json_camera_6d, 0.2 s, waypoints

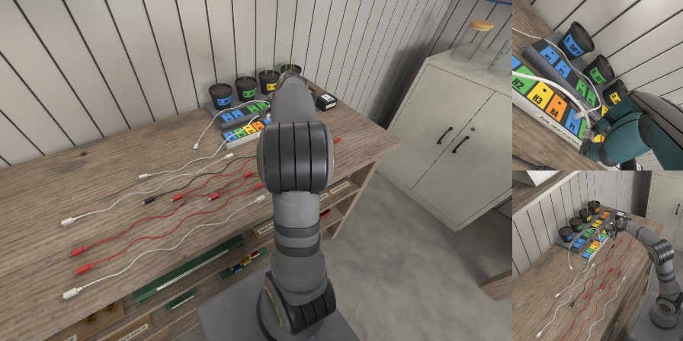R 65 -183 756, 12 51 85, -28 -80 52, 2, tips 13 27 105, 14 47 106, 6 38 53. Base. Head -30 49. Camera 571, 0 -66 -75
{"arm": {"position": [0.065, -0.183, 0.756], "rotation": [-0.951, 0.305, -0.045, -0.283, -0.805, 0.522], "gripper": 0.002, "thumb": [0.013, 0.027, 0.105], "index": [0.014, 0.047, 0.106], "middle": [0.006, 0.038, 0.053]}, "base": [0.000, 0.000, 0.000], "head": [-0.532, 0.849]}

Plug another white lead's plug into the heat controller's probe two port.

{"arm": {"position": [0.089, -0.209, 0.776], "rotation": [-0.982, 0.067, -0.177, -0.152, -0.832, 0.534], "gripper": 0.000, "thumb": [0.015, 0.039, 0.101], "index": [0.016, 0.035, 0.102], "middle": [0.006, 0.038, 0.052]}, "base": [0.000, 0.000, 0.000], "head": [-0.531, 0.849]}
